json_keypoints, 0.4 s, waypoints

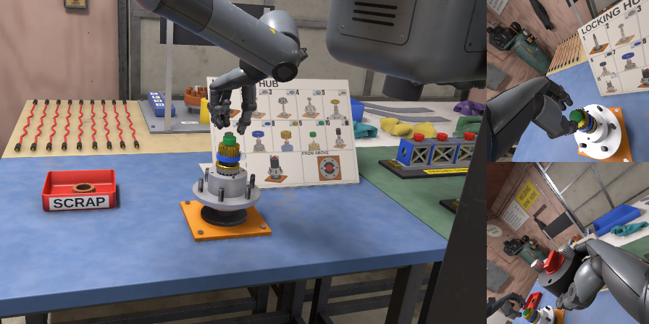R 349 -352 345, 41 88 -26, 91 -42 0, 76, tips 9 1 123, 28 93 125, 6 95 125, -17 96 121. L 477 18 228, 1 0 -100, -97 -26 -1, 32, tips 16 -23 124, 26 -71 125, 6 -71 125, -13 -40 66. Base. Camera -294 539 505, 76 -55 -36, -56 -83 8
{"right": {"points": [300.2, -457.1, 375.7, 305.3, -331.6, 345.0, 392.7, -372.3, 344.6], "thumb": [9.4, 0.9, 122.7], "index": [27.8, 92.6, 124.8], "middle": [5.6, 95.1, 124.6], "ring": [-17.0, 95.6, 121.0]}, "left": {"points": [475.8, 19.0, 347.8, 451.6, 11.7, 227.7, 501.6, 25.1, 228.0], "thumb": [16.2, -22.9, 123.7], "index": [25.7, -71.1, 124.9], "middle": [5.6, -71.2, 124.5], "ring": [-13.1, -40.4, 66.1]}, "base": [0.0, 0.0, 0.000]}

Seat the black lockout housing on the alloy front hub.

{"right": {"points": [299.3, -456.7, 378.0, 311.2, -334.4, 347.2, 385.1, -368.8, 346.9], "thumb": [18.5, 43.0, 118.7], "index": [26.8, 69.6, 123.9], "middle": [4.6, 82.1, 123.6], "ring": [-15.9, 88.4, 121.9]}, "left": {"points": [474.9, 19.7, 347.8, 456.3, 13.9, 227.7, 495.2, 24.4, 227.9], "thumb": [17.2, -28.9, 123.7], "index": [24.7, -65.1, 124.9], "middle": [5.6, -66.0, 124.5], "ring": [-13.2, -40.4, 66.1]}}
